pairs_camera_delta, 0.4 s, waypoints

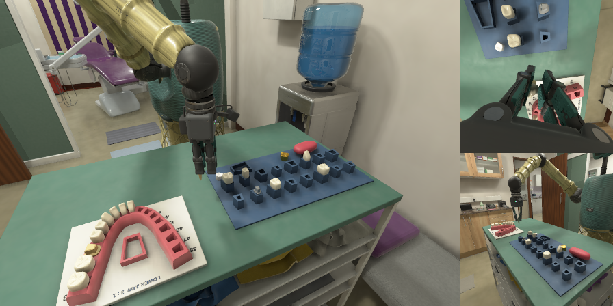R -60 29 566, 2 84 54, -2 54 -84, 17. Base. Camera 478, -2 -84 -54

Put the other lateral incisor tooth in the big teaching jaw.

position x=-154 y=+44 z=-32 rotation rx=-0.1 ry=+6.2 rz=+4.4 grip=-8 | base forward=+0 left=+0 turn_left=+0.0
